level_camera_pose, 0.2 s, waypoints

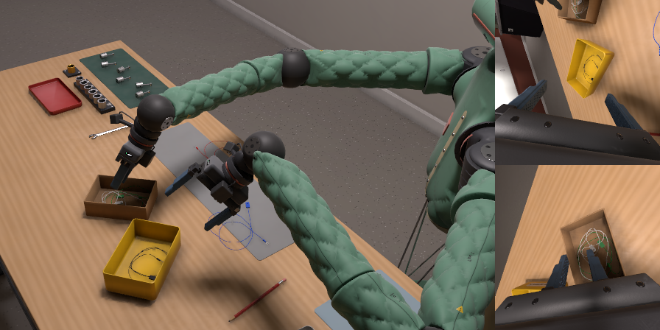R -291 914 1101, -47 86 -17, 19 29 94, 35. L -96 829 912, -73 68 -7, 69 72 -11, 110. Camera 1857, 2 61 79, 100 -3 0
R427729525453586483519529594035 L476707478427568493569572489110

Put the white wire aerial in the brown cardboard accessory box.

R427727525450585482518530594035
